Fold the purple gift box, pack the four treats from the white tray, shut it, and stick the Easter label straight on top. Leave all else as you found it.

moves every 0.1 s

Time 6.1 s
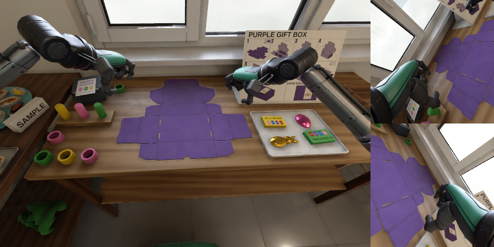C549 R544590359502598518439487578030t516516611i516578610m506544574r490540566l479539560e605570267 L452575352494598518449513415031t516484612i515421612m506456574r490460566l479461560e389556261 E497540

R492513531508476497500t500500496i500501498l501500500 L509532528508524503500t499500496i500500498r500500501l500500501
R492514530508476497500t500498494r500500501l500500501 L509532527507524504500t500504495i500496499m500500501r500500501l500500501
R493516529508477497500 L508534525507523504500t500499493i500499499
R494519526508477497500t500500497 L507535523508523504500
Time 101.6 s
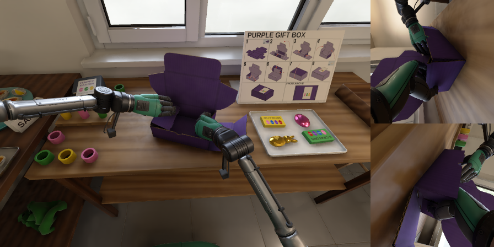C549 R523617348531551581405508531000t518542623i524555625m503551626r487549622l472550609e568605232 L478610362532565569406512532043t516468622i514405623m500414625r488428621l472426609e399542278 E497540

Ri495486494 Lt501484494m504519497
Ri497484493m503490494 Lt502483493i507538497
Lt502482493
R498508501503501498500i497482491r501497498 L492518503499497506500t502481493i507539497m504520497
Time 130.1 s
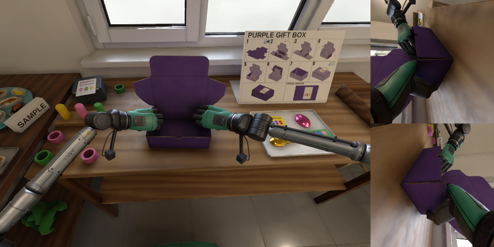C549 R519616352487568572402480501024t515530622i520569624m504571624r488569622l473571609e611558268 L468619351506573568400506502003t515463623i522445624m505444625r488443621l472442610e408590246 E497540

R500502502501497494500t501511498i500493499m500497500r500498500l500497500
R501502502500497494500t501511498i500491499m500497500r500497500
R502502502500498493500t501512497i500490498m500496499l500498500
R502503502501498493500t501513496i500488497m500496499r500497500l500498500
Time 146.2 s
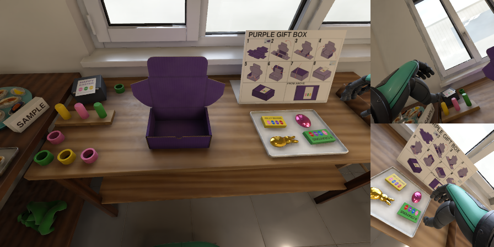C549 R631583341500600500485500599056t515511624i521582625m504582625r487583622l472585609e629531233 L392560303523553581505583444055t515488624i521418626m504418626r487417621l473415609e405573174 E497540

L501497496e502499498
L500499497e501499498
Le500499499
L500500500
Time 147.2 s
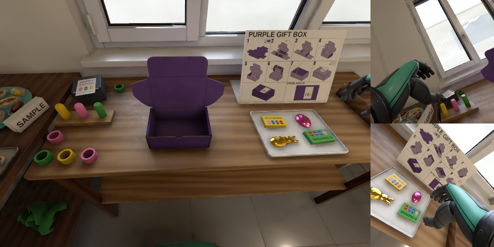C549 R631583341500600500485500599057t515511624i521583626m504582625r487582622l472585609e629531233 L392559302525553581504583445055t515488624i521418626m504418626r487417621l473415609e405573173 E497540

Rt500481500i502518500m501517501r501465475l505465490
Rt501481498i502517498m502521500r503461453l507455469
Ri501510498m502516499r503477454l505467455
Ri501506499l502488463
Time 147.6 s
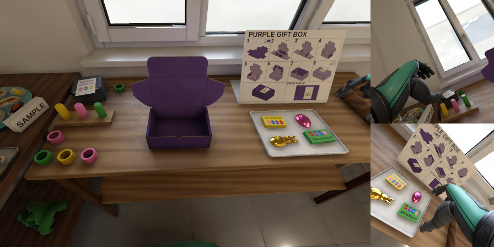C549 R631583341500600500485500599096t515490623i523603625m506604626r490540578l479539581e629531233 L392559302525552581504583445055t515488624i521418626m504418626r487417621l473415609e405573173 E497540

Rr500500489l500499480
Rt500499500
Rr500500499l501500496
Rr500500499l501500498
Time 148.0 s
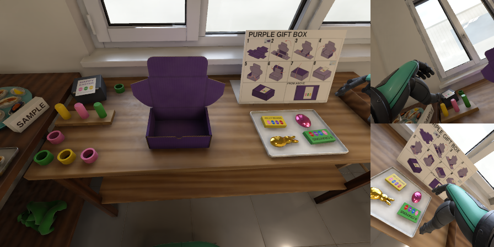C549 R631583341500600500485500599096t515488623i524606624m506606625r490540567l479539560e629531233 L392559302525552581504583445055t515488624i521418626m504418626r487417621l473415609e405573173 E497540

hold
Re500505499 Le500499500
hold
R499499500
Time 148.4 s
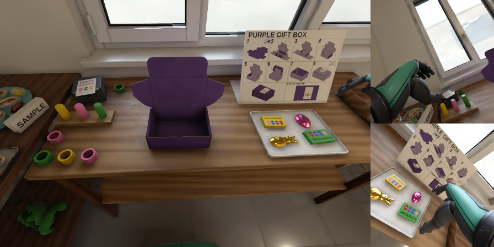C549 R631583341500600500485500599096t515488623i524606624m506607625r490540566l479539560e629533233 L392559302525552581504583445055t515488624i521418626m504418626r487417621l473415609e405573173 E497540

Re500505500 Le500500500
hold
R500499501e499505501
R500501500e500506500 Le500501500
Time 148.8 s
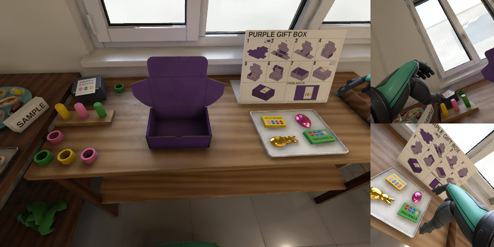C549 R631583340500600500485500599096t515488623i524606624m506607625r490540566l479539560e629533233 L392559302525553581504583445055t515488624i521418626m504418626r487417621l473415609e405573173 E497540

Re499506500
R499498501
Re500505500 Le501500500
R499500500
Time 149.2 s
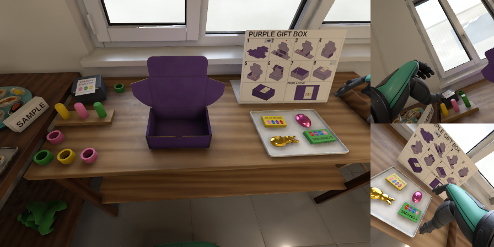C549 R631583340500600500486500599096t515488623i524606624m506607625r490540566l479539560e629536233 L392559302525552581504583445055t515488624i521418626m504418626r487417621l473415609e405573173 E497540

Re499508501
hold
R499500500500500501500e499511501 Le500501500
Re498512501
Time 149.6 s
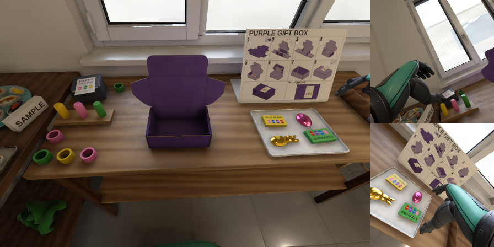C549 R631583340500600500486500599096t515488623i524606624m506607625r490540566l479539560e629538233 L392559302525553581504583445055t515488624i521418626m504418626r487417621l473415609e405573173 E497540

hold
Re499506501
R500501500
hold
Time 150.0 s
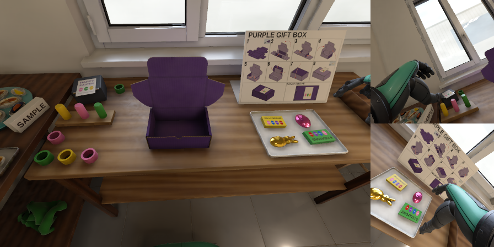C549 R631583340500600500486500599096t515488623i524606624m506607625r490540566l479539560e628542234 L392559302525552581504583445055t515488624i521418626m504418626r487417621l473415609e406573173 E497540

hold
hold
hold
hold
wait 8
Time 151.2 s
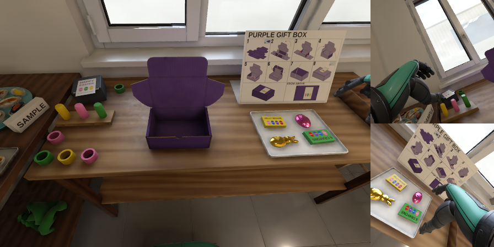C549 R631583341500600500486500599096t515488623i524606624m506607625r490540566l479539560e628542234 L392559302525552581504583445055t515488624i521418626m504418626r487417621l473415609e406573173 E497540

R505519495t500511501i500491501m500494500e500503494
R510538491t500516501i500485501m500489500e500503490
R512550490t500514501i500486501m500488500e501498492
R509546493t500506500i500495500m500489500e501493497
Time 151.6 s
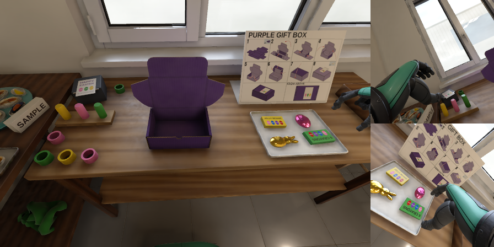C549 R634595338500600500485500599077t515502624i524592625m506597625r490540566l479539560e628542231 L392559302525552581504583445055t515488624i521418626m504418626r487417621l473415609e406573173 E497540

R505531496t500502500i500498500m500495500e501493501
Rt500502500m500499500 L500499500
Rt500501500m500498500
hold
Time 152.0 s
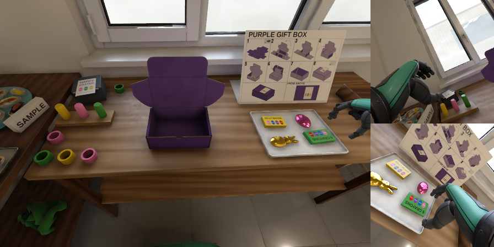C549 R635603337500600500485500599072t515504624i524590625m506592625r490540566l479539560e628540232 L392559302525552581504583445055t515488624i521418626m504418626r487417621l473415609e406573173 E497540

hold
R495514504
R490527508500499499500
R491536508
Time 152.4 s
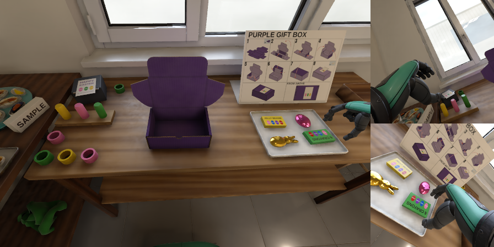C549 R633608338500600500485500599071t515504624i524590625m506590625r490540566l479539560e628538235 L392559302525552581504583445055t515488624i521418626m504418626r487417621l473415609e406573173 E497540

R495535505t500502500i500498500m500497500
R499528501t500505500m500498500
R500518500t500509500i500496500m500496500r500500497l500500498
R500508500t500502500i500499500m500499500r499500500l500501500
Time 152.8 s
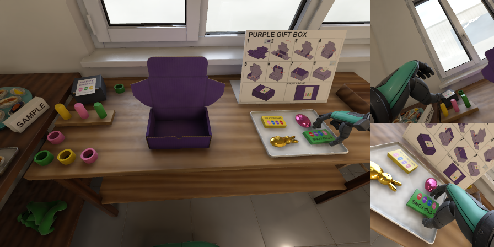C549 R632620340500600500485500599064t516508624i524588625m506588625r490540566l479539559e627534242 L392559302525553581504583445055t515488624i521418626m504418626r487417621l473415609e406573173 E497540

Rt499498500i500499500r500500501
Rl500500501
Rt500503500i500497500m500497500
Rt500505500i500495500m500495500
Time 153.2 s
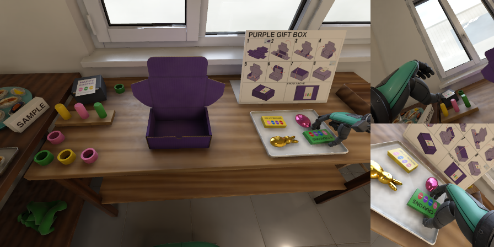C549 R632621340500600500485500599064t515508624i524587625m506586625r490540566l479539560e627534242 L392559302525553581504583445055t515488624i521418626m504418626r487417621l473415609e406573173 E497540

Rt500506500m500495500
Rt500505500i500495500m500495500
Rt500504500i500495500m500495500
Rt500504500i500495500m500495500
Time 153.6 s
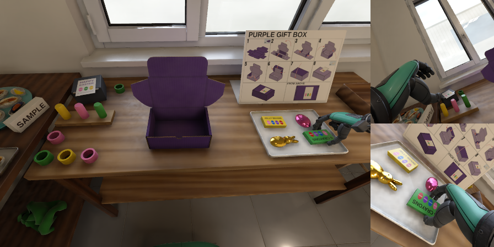C549 R632621340500600500485500599052t515513624i524581625m506580625r490540566l479539560e627534242 L392559302525552581504583445055t515488624i521418626m504418626r487417621l473415609e406573173 E497540

Rt500500501i500499500m500499500
Rt500505500i500499500m500499500r500500499l500500499
Rt501510499i500497500m500497499r500500497l501500497
hold
Rt500510499i500495500m500495499r500500497
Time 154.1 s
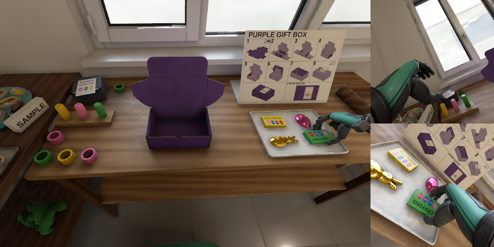C549 R632621340500600500485500599050t515515624i524580626m506580625r490540564l479539557e627534242 L392559302525552581504583445055t515488624i521418626m504418626r487417621l473415609e406573173 E497540

Ri499494499r500500497l501500497
Rt500508499r500500497
Rr500500497
Rt501509499i500495500r500500497l500500498
hold
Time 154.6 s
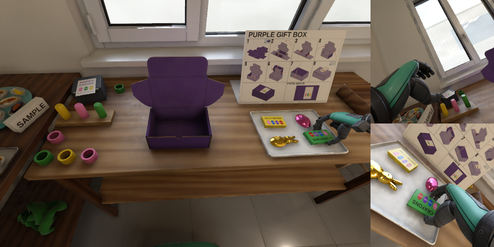C549 R632621340500600500485500599050t515514624i524579625m506579625r491540560l479539554e627534242 L392559302525552581504583445055t515488624i521418626m504418626r487417621l473415609e406573173 E497540

Ri500496500r500501497l500501498
hold
R499500500
Rr499501499l500501499
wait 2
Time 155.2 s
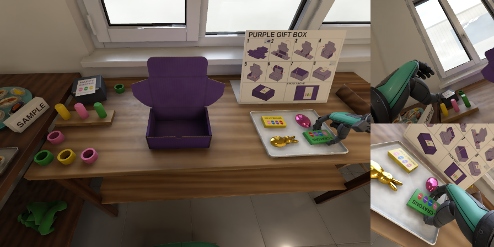C549 R632621340500600500485500599050t515514624i524579626m506579625r490541557l479541552e627534242 L392559302525552581504583445055t515488624i521418626m504418626r487417621l473415609e406573173 E497540

R500488500r500501499l500501499
R499474500
R498457500500499500500
R494447499500497500500e503505482
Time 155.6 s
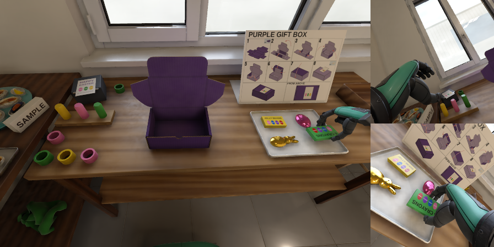C549 R631612340500600500484500599050t515514624i524579626m506579625r490542556l478542551e628536237 L392559302525553581504583445055t515488624i521418626m504418626r487417621l473415609e406573173 E497540

R481448500500491500500e502500489
R465458501500486500500e502496497
R451476502499483500500
R443488503500483500500
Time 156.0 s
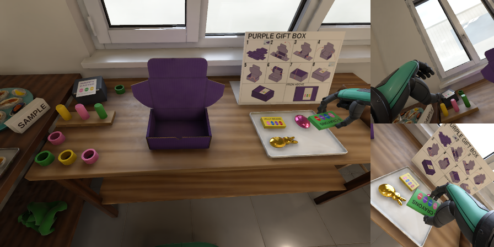C549 R619596340501600500468500595050t515514624i524579626m506579625r490542556l478542551e628536235 L392560303525552581504583445055t515488624i521418626m504418626r487417621l473415609e406574174 E497540

R439495503500483501500
R439498503500483501500
R440498503500483500500
R440499503500483500500
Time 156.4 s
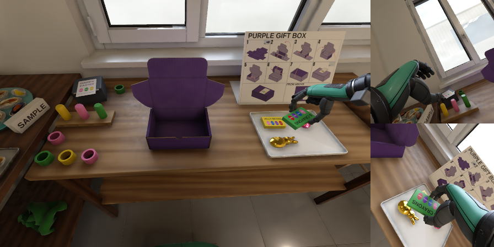C549 R594594341501600500446500584050t515514624i524579626m506579625r490542556l478542551e628533241 L392560303525552581504583445055t515488624i521418626m504418626r487417621l473415609e406574174 E497540

R440499502500483500500
R439499502500483501500
R439498503500483501500
R440498503500483501500
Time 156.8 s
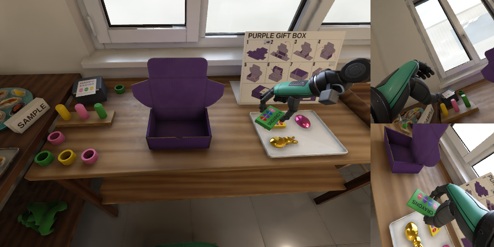C549 R570594342500600500428500569050t515514624i524579626m506579625r490542556l478542551e624528252 L392560303525553581504583445055t515488624i521418626m504418626r487417621l473415609e406574173 E497540

R440498503500483500500
R440498502500483500500
R440499502500483500500
R440499502500483501500e473494539
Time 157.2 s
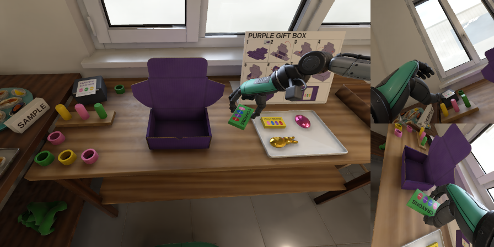C549 R545594342501600500413501550050t515514624i524579626m506579625r490542556l478542551e616525267 L392560303525553581504583445055t515488624i521418626m504418626r487417621l473415609e406574173 E497540

R440499503500483501500e470495538
R440499504501483500500e467496536
R440499504501484500500e464501535
R440500503500484500500e460504534
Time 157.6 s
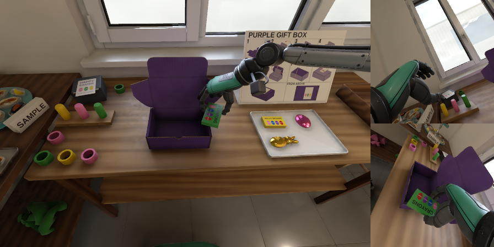C549 R521593344501600500404501528050t515514624i524579626m506579625r490542556l478542551e603523282 L392559302525552581504583445055t515488624i521418626m504418626r487417621l473415609e406573173 E497540

R440501502500483501500e457507532
R441499504501483501500e455507528
R445503503500485500500e454509524
R451506503500487500500e455510520
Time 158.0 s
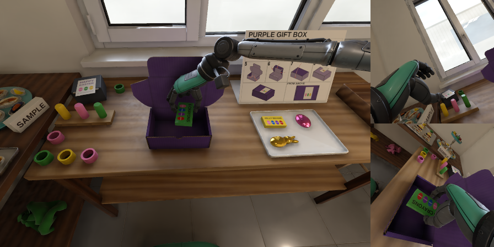C549 R497594344501600500400501505050t515514624i524579626m506579625r490542556l478542551e584526294 L392559302525553581504583445055t515488624i521418626m504418626r487417621l473415609e406573173 E497540

R462512504500492501500
R474518504
R487514503
R496505501501500500500
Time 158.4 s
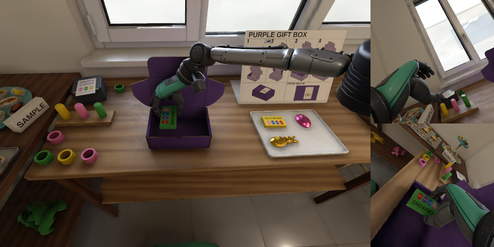C549 R485599345500600499400500498050t515514624i524579626m506579625r490542556l478542551e573531298 L392559302525553581504583445055t515488624i521418626m504418626r487417621l473415609e406573173 E497540

R500499501
hold
hold
Re502506500
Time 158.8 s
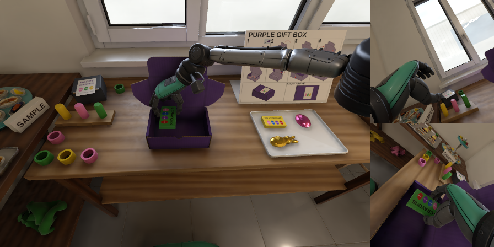C549 R485599346500600500400500497050t515514624i524579626m506579625r490542556l478542551e572531298 L392559302525552581504583445055t515488624i521418626m504418626r487417621l473415609e406573173 E497540

Re504517499
Re505526498
R501500499e504530497
Re501531496
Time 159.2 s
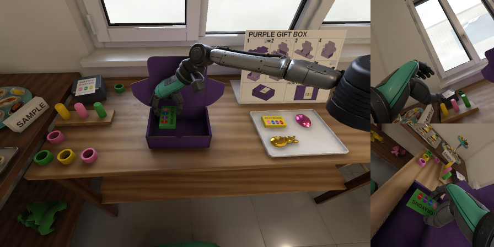C549 R485599346500600500400500497050t515514624i524579626m506579625r490542556l478542551e574540297 L392559302525553581504583445055t515488624i521418626m504418626r487417621l473415609e406573173 E497540

Re499531495
Re496531494
R500501500e494532494
Re491531493
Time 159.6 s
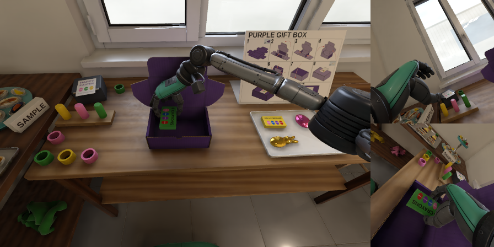C549 R485599346500600500400500498050t515514624i524579626m506579625r490542556l478542551e573553295 L392559302525552581504583445055t515488624i521418626m504418626r487417621l473415609e406573173 E497540

R500501500e488531492
Re486530491
Re483529490
Re480528490
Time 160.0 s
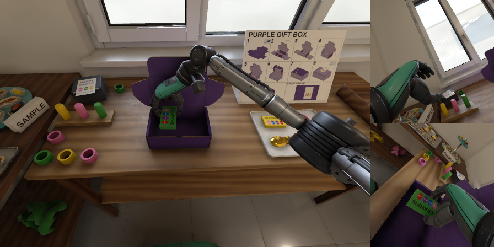C549 R485599346500600500400500498050t515514624i524579626m506579625r490542556l478542551e568565292 L392559302525553581504583445055t515488624i521418626m504418626r487417621l473415609e406573173 E497540

Re478525489
R500500499e478522489
R500500499e485513493
hold
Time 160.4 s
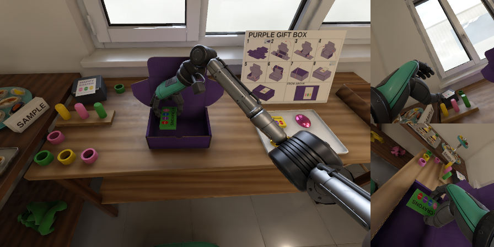C549 R485600346499600500400499498050t515514624i524579626m506579625r490542556l478542551e560574287 L393559302525553581504583445055t515488624i521418626m504418626r487417621l473415609e406573173 E497540

hold
hold
R498510493
R496522487
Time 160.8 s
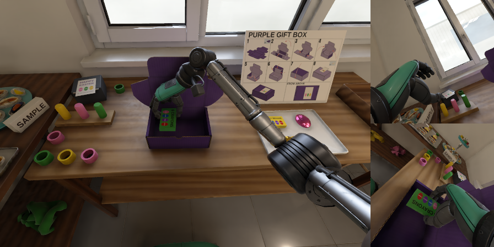C549 R485602344500600500400500498050t515514624i524579626m506579625r490542556l478542551e560575287 L392559302525553581504583445055t515488624i521418626m504418626r487417621l473415609e406573173 E497540

R497534488
R499537495500501500500
R500535499
R500529500
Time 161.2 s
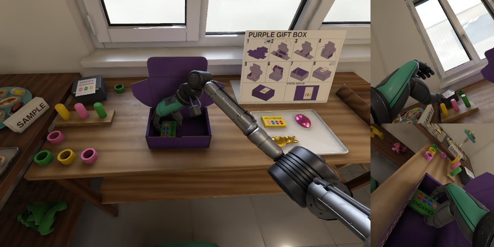C549 R484616342500600500400500499050t515514624i524579626m506579625r490542556l478542551e561580282 L392559302525553581504583445055t515488624i521418626m504418626r487417621l473415609e406573173 E497540

R500520500
R500513500t501507499i499497499m500497499r500501500
R500506500t500502500i500499500m500499500
Rt500499500i500501500m500501500r500499500
